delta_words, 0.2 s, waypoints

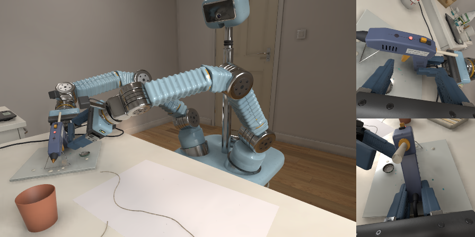R -377 251 650, 26 56 -79, -95 0 -31, 25. L -311 208 604, -87 46 18, -14 -59 80, 78. Camera 1033, -1 28 96, 100 4 0

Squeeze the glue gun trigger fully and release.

R right 0 tipaway 0 close 24 L right 0
